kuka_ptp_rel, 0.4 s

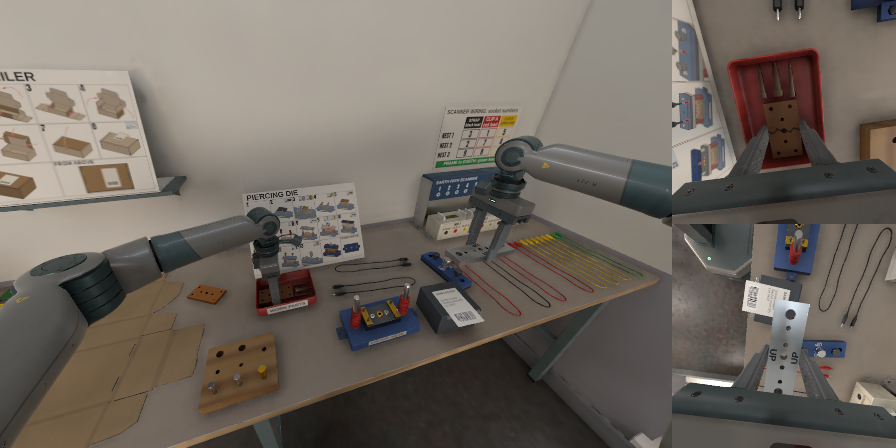R joints 124 72 -115 98 -79 96 -68, 535 -528 998, 0 0 -100, 100 5 0, 54. L joints 85 16 -90 77 85 -87 -25, 685 42 820, 0 0 -100, -100 -5 0, 56. Torso joints 622. Base. Camera 146 -25 1371, 84 -20 -50, -24 -97 0

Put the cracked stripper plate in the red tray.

R: PTP_REL {A1 -0.06, A2 -0.09, A3 -0.02, A4 -0.11, A5 0.02, A6 -0.04, A7 -0.04}
R: GRIP(43.5)
L: PTP_REL {A1 -0.23, A2 -0.14, A3 0.00, A4 -0.30, A5 -0.06, A6 -0.01, A7 -0.18}
L: GRIP(66.8)
